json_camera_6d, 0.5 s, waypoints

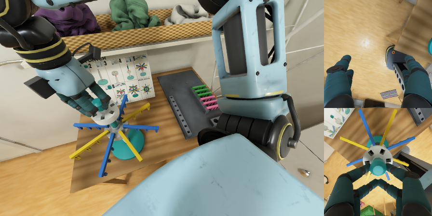R -184 0 289, -1 60 80, 91 33 -24, 24, tips 18 -20 130, 19 21 131, -19 5 125, -19 -5 125. L -483 251 231, 0 59 81, 79 -50 36, 112, tips 19 66 131, 19 -66 131, -19 -66 131, -19 66 131. Base. Head -38 54. Camera 572, 0 -59 -81
{"right": {"position": [-0.184, 0.000, 0.289], "rotation": [0.409, -0.726, 0.552, 0.912, 0.329, -0.243], "gripper": 0.024, "thumb": [0.018, -0.020, 0.130], "index": [0.019, 0.021, 0.131], "middle": [-0.019, 0.005, 0.125], "ring": [-0.019, -0.005, 0.125]}, "left": {"position": [-0.483, 0.251, 0.231], "rotation": [-0.616, -0.638, 0.463, 0.788, -0.499, 0.361], "gripper": 0.112, "thumb": [0.019, 0.066, 0.131], "index": [0.019, -0.066, 0.131], "middle": [-0.019, -0.066, 0.131], "ring": [-0.019, 0.066, 0.131]}, "base": [0.000, 0.000, 0.000], "head": [-0.663, 0.943]}

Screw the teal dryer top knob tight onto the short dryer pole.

{"right": {"position": [-0.191, -0.006, 0.290], "rotation": [0.777, -0.499, 0.384, 0.630, 0.626, -0.461], "gripper": 0.010, "thumb": [0.019, 0.008, 0.116], "index": [0.019, -0.020, 0.104], "middle": [-0.019, -0.016, 0.109], "ring": [-0.019, 0.017, 0.110]}, "left": {"position": [-0.483, 0.252, 0.231], "rotation": [-0.616, -0.638, 0.463, 0.788, -0.498, 0.362], "gripper": 0.112, "thumb": [0.019, 0.066, 0.131], "index": [0.019, -0.066, 0.131], "middle": [-0.019, -0.066, 0.131], "ring": [-0.019, 0.066, 0.131]}, "base": [0.000, 0.000, 0.000], "head": [-0.662, 0.943]}
